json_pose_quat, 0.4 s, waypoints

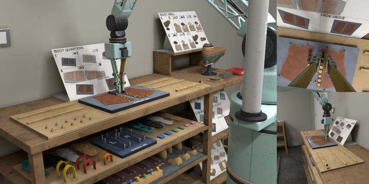R 843 -37 56, 0 0 -100, -1 -100 0, 11. Camera -433 1061 477, 69 -67 -26, -70 -71 -2
{"arm": {"position": [0.843, -0.037, 0.056], "rotation": [0.001, 1.000, -0.003, 0.000], "gripper": 0.011}}

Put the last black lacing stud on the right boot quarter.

{"arm": {"gripper": 0.026}}
